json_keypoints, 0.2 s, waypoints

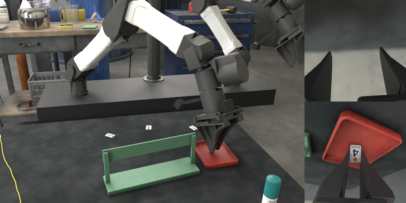R 476 53 25, 42 18 -89, -38 92 0, 17. L 256 418 168, 61 33 -72, -54 84 -7, 75. Camera 1062 -222 425, -90 18 -40, 19 98 0
{"right": {"points": [425.3, 32.4, 131.9, 483.2, 36.1, 25.3, 468.9, 70.8, 25.3]}, "left": {"points": [182.3, 378.4, 254.3, 230.2, 458.0, 164.7, 281.0, 378.0, 171.2]}}

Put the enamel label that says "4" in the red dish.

{"right": {"points": [425.9, 33.4, 132.8, 483.8, 35.3, 25.9, 468.8, 72.0, 25.7]}}
